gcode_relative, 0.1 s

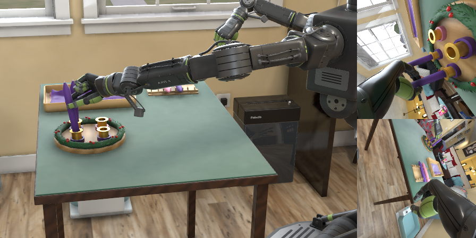R 622 -177 100, 24 1 -97, -1 100 0, 5, tips 15 32 124, 16 61 125, 6 44 74, -10 40 66, -22 39 60. L 578 672 131, 58 70 -42, -77 64 0, 15, tips 15 -32 124, 23 -61 125, 8 -62 125, -10 -43 56, -22 -42 51. Base. Camera -649 1692 720, 58 -72 -38, -78 -63 1

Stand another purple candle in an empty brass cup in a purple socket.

T1 G91 G1 X0.0 Y0.0 Z0.0 A0.0 B0.0 C0.0 S5.3
T2 G91 G1 X-3.3 Y-1.6 Z-0.6 A1.0 B-1.6 C0.0 S0.1
